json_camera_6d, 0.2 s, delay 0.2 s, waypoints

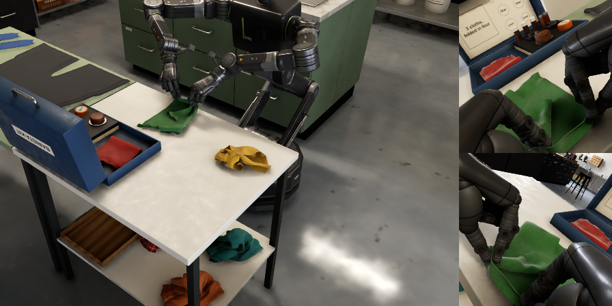R -219 -242 1934, 19 90 39, -10 41 -91, 0, tips 14 41 124, 23 45 124, 6 50 126, -10 43 56, -22 42 51. L -148 -209 1895, -37 70 62, 74 -19 65, 0, tips 15 -39 125, 25 -50 126, 7 -53 126, -10 -43 56, -22 -42 51. Base. Camera 1044, 3 -79 -61
{"right": {"position": [-0.219, -0.242, 1.934], "rotation": [0.977, -0.135, -0.168, -0.098, 0.414, -0.905], "gripper": 0.000, "thumb": [0.014, 0.041, 0.124], "index": [0.023, 0.045, 0.124], "middle": [0.006, 0.050, 0.126], "ring": [-0.010, 0.043, 0.056], "little": [-0.022, 0.042, 0.051]}, "left": {"position": [-0.148, -0.209, 1.895], "rotation": [-0.570, -0.691, 0.444, 0.736, -0.190, 0.650], "gripper": 0.000, "thumb": [0.015, -0.039, 0.125], "index": [0.025, -0.050, 0.126], "middle": [0.007, -0.053, 0.126], "ring": [-0.010, -0.043, 0.056], "little": [-0.022, -0.042, 0.051]}, "base": [0.000, 0.000, 0.000]}

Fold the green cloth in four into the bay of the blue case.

{"right": {"position": [-0.212, -0.237, 1.952], "rotation": [0.977, -0.132, -0.169, -0.099, 0.424, -0.900], "gripper": 0.000, "thumb": [0.016, 0.051, 0.121], "index": [0.022, 0.042, 0.123], "middle": [0.006, 0.045, 0.123], "ring": [-0.010, 0.043, 0.055], "little": [-0.021, 0.041, 0.051]}, "left": {"position": [-0.140, -0.204, 1.913], "rotation": [-0.574, -0.687, 0.447, 0.739, -0.199, 0.643], "gripper": 0.000, "thumb": [0.016, -0.052, 0.121], "index": [0.023, -0.044, 0.124], "middle": [0.006, -0.047, 0.123], "ring": [-0.010, -0.042, 0.056], "little": [-0.021, -0.041, 0.051]}, "base": [0.000, 0.000, 0.000]}
